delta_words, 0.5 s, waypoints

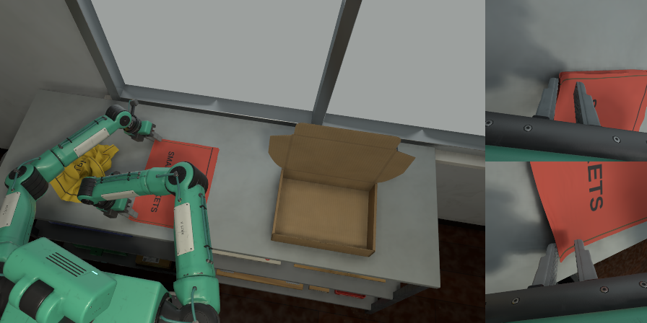R -404 1430 512, 43 90 -7, 89 -43 -16, 22. L -344 1428 829, 46 88 8, 87 -44 -24, 22. Base. Camera 1457, 0 89 45, 100 0 0

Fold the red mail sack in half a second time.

R left 5 up 20 away 3 tipleft 1 open 4 L left 7 up 19 away 1 tipaway 0 open 4 B500499500
